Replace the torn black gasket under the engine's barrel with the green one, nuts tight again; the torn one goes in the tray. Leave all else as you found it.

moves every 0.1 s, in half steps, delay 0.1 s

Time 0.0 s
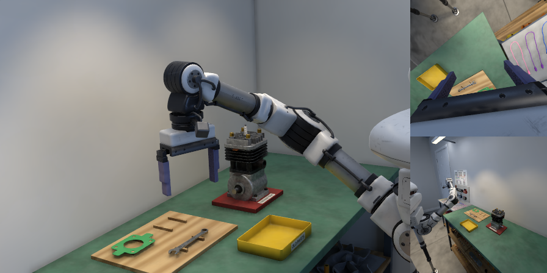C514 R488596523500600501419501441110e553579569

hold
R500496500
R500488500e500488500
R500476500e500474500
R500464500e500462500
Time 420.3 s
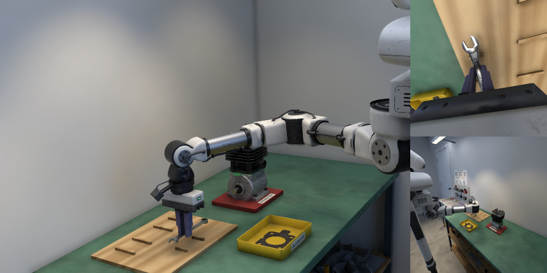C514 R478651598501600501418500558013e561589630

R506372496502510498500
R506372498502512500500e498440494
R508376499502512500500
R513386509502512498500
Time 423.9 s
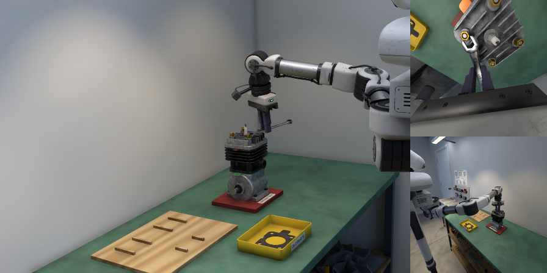C514 R544608687511599509455497590013e615566639

R494498495
hold
hold
R500500500
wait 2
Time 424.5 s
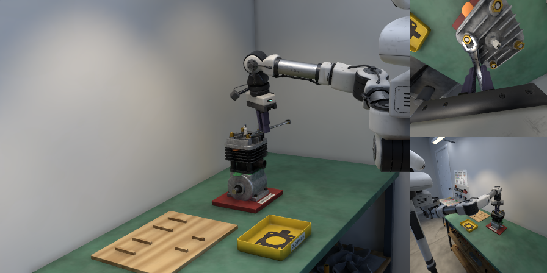C514 R543608686511599509455497589013e615566639

R496500496
R493500491500502500500
R495500486500514500500
R503498484500526500500e506488496
R506500481500534500500e505476494
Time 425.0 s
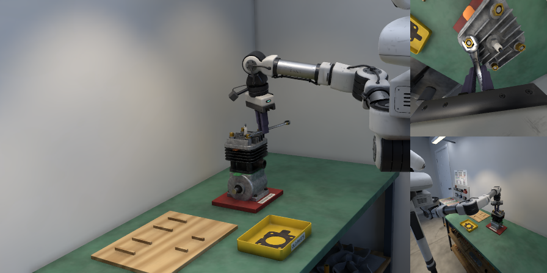C514 R542608684512599508461497592013e615565639

R506500479500536500500e507478493
R504500478500538500500
R504502478498538500500
R502502478498536500500
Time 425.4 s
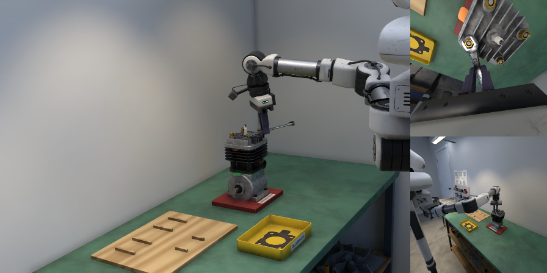C514 R543608681514599506486496599013e616561638

R502502478500536500500
R500502476500538500500
R498502476498538500500
R498502476498536500500
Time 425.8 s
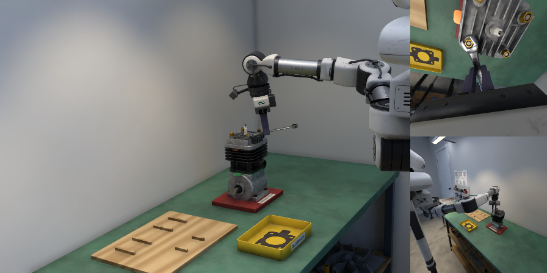C514 R544608677515599503511495599013e616561637

R496502478498530500500
R499502484498518500500
R499502490
R499502492498504500500
